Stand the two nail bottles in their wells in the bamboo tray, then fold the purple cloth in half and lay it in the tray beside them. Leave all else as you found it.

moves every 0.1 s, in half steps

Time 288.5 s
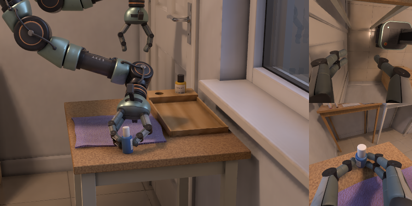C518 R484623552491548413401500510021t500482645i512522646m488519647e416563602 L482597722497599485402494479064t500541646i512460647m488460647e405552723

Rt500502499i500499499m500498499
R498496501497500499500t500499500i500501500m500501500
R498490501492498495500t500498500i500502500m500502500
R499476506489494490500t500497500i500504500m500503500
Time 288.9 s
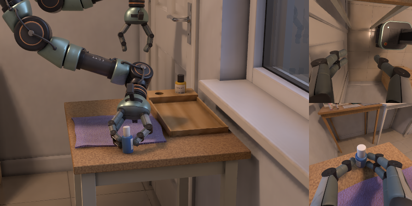C518 R484622553492546411400502509024t500481646i512523646m488520647e415563603 L482597722497599485402494479064t500541646i512460647m488460647e405552723

R497452514489494490500t500496500i500505500m500504500
R497428521490496492500t500488500i500510501m500510500
R498414523495498496500i500507501
R500414522502498496500i500503500
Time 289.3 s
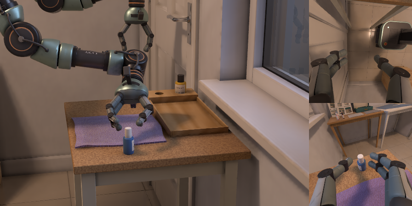C518 R484609556498541409400508506041t500471646i512531647m488528647e408567602 L481596722497599485402494479064t500541646i512460647m488460647e405552723

R498434511514500488500
R497458502524504482500i500499500
R496478493532504479500
R495494489536506479500
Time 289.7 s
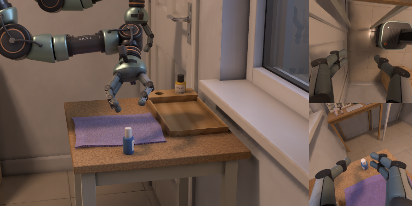C518 R484599557503556417402518509046t500468646i512531647m488531647e403567594 L482597722497599485402494479064t500541646i512460647m488460647e405552723

R496502486540508481500
R496502486542510484500
R497500488546514489500
R497500488547514491500
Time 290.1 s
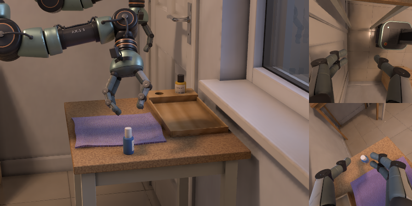C518 R484600555505578438406525524046t500468646i512531647m488531647e402562579 L482597722497599485402494479064t500541646i512460647m488460647e405552723

R497502488544514490500
R495504489543514489500
R494502487542514487500
R492502488540514488500
